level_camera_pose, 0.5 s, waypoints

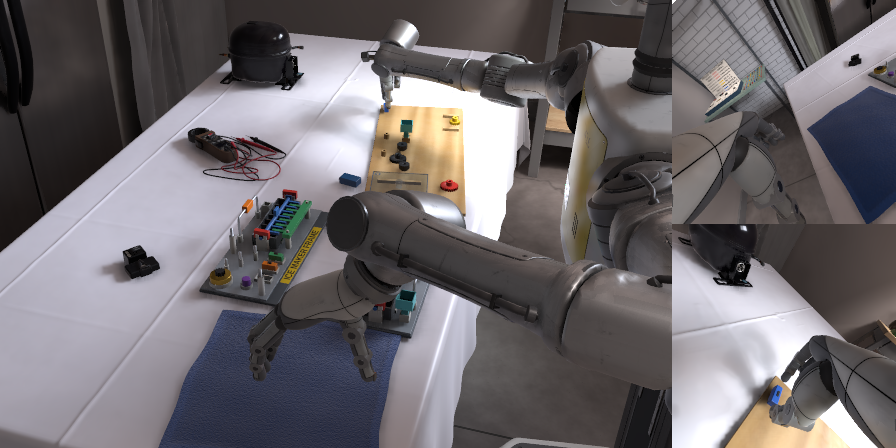R 129 834 1916, 0 100 0, -6 0 100, 22, tips 14 24 134, 16 78 135, 7 47 80, -11 44 71. L -27 618 660, 0 100 0, 99 0 -15, 104, tips 9 10 133, 25 -112 135, 6 -113 135, -11 -113 131. Base. Camera 875, 0 54 84, 100 1 0
R532709729500600500494500600022t500500500i500500500m500500500r500500500 L493655415500600500599500485104t500500500i500500500m500500500r500500500 B500500500

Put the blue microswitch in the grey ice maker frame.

R532712729500600500494500600022r500500499
